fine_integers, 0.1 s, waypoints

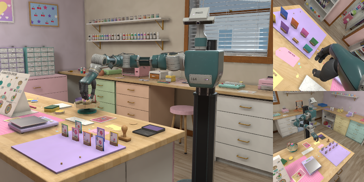R 527 -481 172, 1 0 -100, 100 -9 1, 26, tips 14 26 124, 24 67 125, 7 67 125, -10 40 66, -21 39 60. Base. Camera 1744 473 459, -87 -47 -16, -48 88 0
52746,-48113,17210,23145,21124,160,2597,1446,2637,12397,2351,6723,12545,667,6746,12536,-977,3976,6593,-2107,3893,5959,0,0,0

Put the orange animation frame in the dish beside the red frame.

58159,-44302,17303,23520,20725,153,2621,1443,2648,12397,2344,6764,12565,665,6753,12534,-981,3974,6578,-2082,3885,5966,7,-9,-9
